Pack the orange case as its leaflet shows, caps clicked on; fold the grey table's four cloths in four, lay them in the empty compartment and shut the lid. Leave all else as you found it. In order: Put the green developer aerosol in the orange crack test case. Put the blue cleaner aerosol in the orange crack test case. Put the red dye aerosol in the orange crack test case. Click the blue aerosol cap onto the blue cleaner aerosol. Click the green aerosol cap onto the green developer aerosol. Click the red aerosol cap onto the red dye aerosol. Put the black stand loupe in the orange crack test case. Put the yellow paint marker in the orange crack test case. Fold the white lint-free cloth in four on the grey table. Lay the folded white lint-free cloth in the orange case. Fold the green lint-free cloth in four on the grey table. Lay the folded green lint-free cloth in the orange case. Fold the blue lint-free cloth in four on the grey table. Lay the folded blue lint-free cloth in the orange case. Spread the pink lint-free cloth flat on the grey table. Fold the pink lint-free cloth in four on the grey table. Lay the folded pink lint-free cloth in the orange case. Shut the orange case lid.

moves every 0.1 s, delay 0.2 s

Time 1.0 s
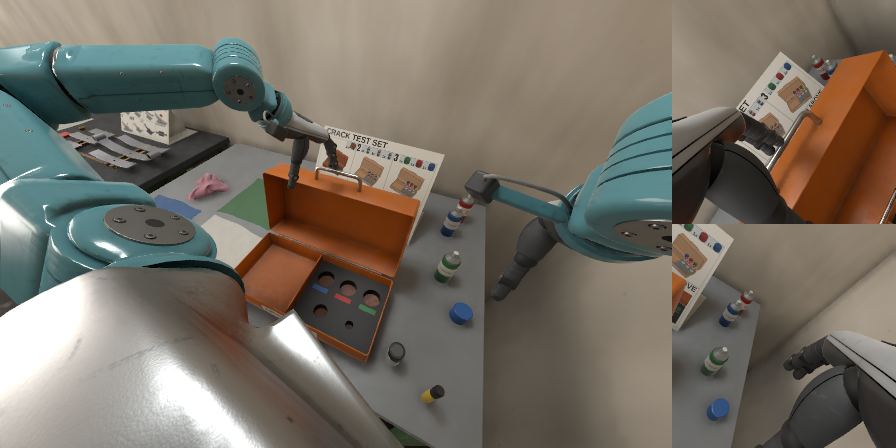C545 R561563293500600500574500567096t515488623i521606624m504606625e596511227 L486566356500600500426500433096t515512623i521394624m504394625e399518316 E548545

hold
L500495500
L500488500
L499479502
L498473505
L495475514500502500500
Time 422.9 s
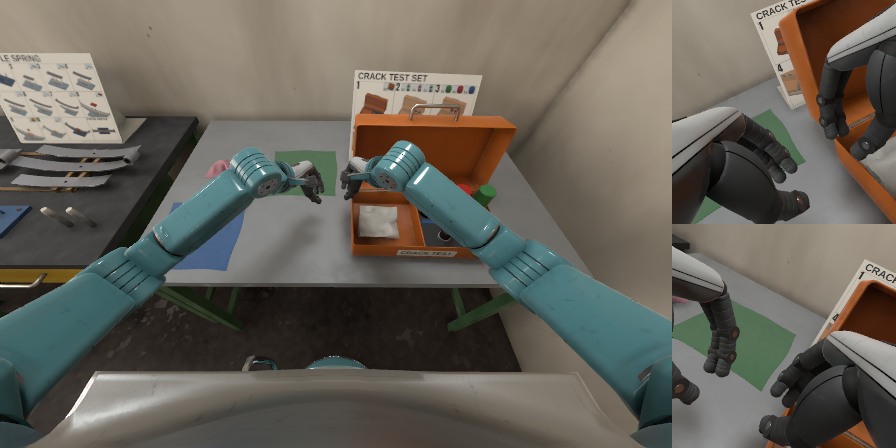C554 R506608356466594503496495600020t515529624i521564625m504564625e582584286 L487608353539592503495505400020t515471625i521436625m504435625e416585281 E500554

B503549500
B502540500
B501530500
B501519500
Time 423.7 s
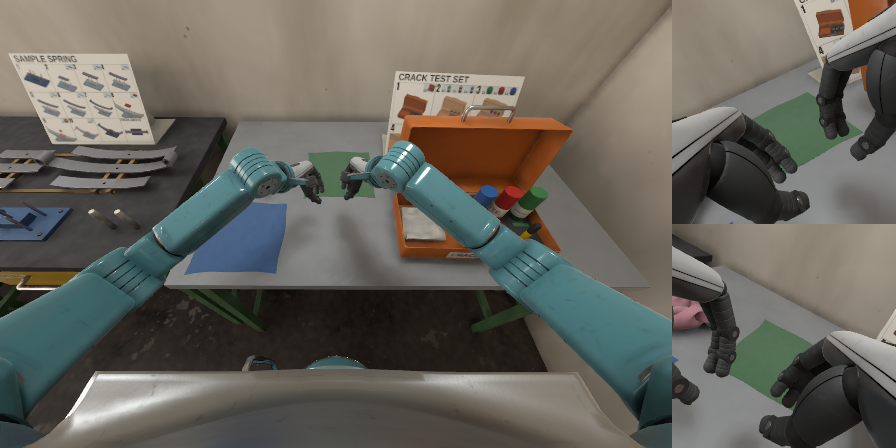C554 R506608356467594503496495600020t515529624i521564625m504564625e579584286 L487608353539592503495505400020t515471625i521436625m504435625e413585281 E500554

hold
hold
hold
R504504505500500498500t500496500i500504500m500504500 L498504505500500502500t500502500i500497500m500498500
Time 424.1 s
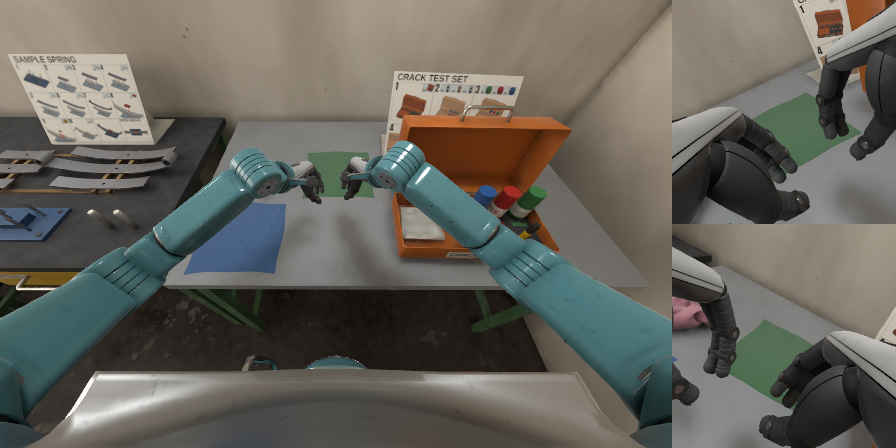C554 R506608356466594503496495600020t515529624i521564625m504564625e579584286 L487608353539592503495505400020t515471625i521436625m504435625e412585282 E500554

R507509510499500496500t500491500i500509500m500510500 L496509511499499504500t500508500i500492500m500492500
R511514516498501494500t500488500i500512500m500512500 L494513518498499507500t500512500i500488500m500488500
R515517520498501493500 L492517523498499509500
R517520523498501491500 L491519526498499510500
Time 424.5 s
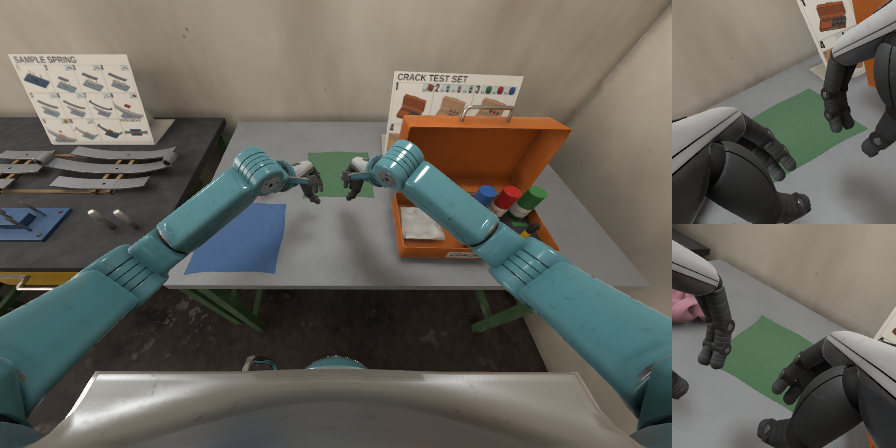C554 R508610359470595503496496600032t515523624i521570625m504571625e578583286 L486611356535594502496504400030t515476625i521431625m504431625e413584283 E500554

R518521525498501491500i500501500 L490521528498499511500
R519522525497501490500 L489522529498498512500
R519522525497501490500 L490522529498498512500
R519521525498501490500 L490522529498498511500
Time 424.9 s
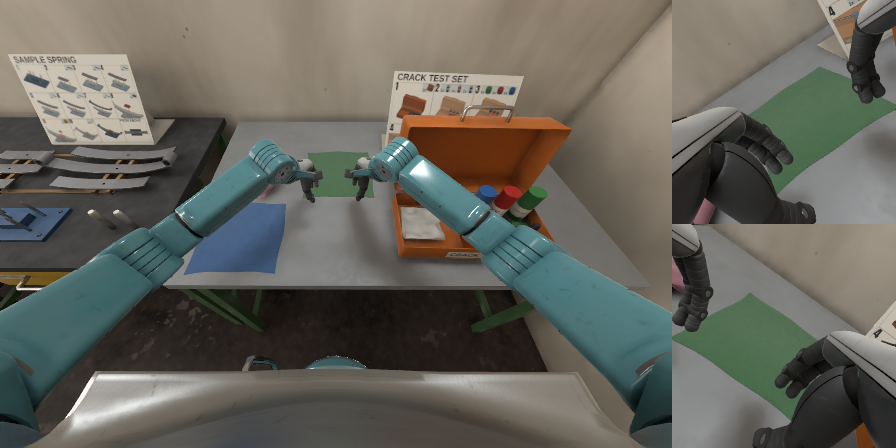C554 R516619369482598499498500600045t515517624i521577625m504577625e575580290 L481619367520598499497499400045t515483625i521423625m504423625e420581288 E500554

R518521525498501491500 L490522528498499511500
R515521520498501492500 L492520522499499509500
R510520515499501494500 L495518515499499507500
R505517508 L497516508
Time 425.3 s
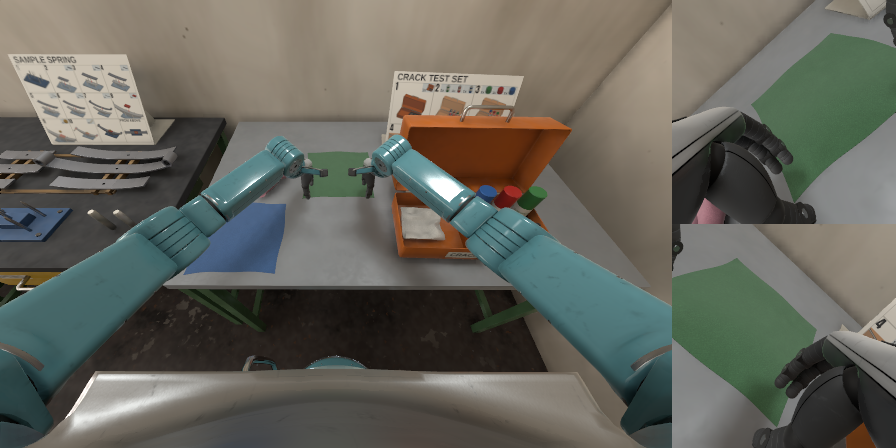C554 R524628379496600495499505600045t515516624i521577625m504577625e567575295 L476629379505600495499495400045t515483625i521423625m504423625e432575295 E500554

R502514503 L499514504
R501513501 L499512501
R501512501 L500511500
R500509500 L500509500
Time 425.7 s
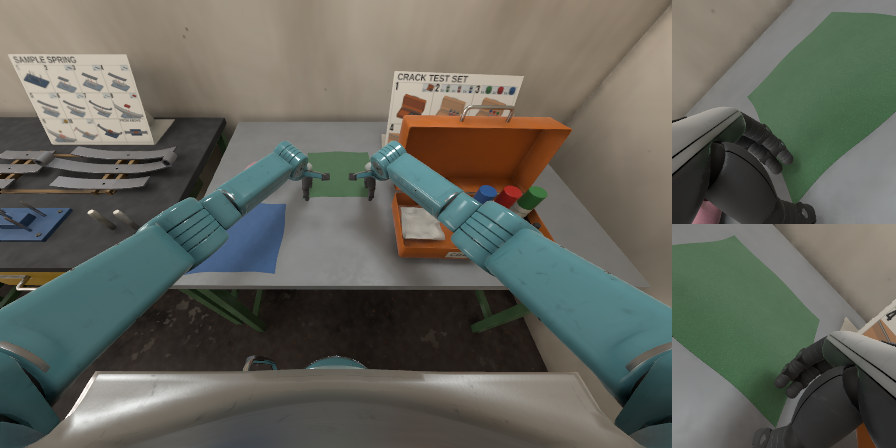C554 R526635382500600494500506600045t515516624i521577625m504577625e561573297 L475635382500600494500494400045t515483625i521423625m504423625e440572297 E500554

R499506500 L501507501
R500504500
hold
hold
